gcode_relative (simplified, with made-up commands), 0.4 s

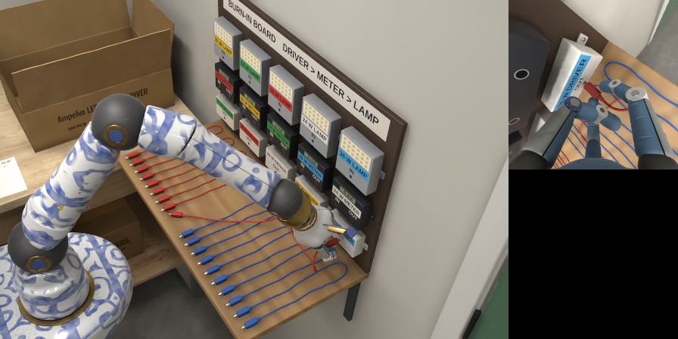R 614 -234 72, 55 0 -84, -84 -1 -55, 29, tips 0 29 102, 17 10 147, -17 10 147. Base. Camera 25 -831 1053, 40 61 -68, 85 -53 2

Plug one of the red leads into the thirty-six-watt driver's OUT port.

G91 G1 X-5.9 Y-1.4 Z1.6 A0.0 B0.0 C0.0 S28.6
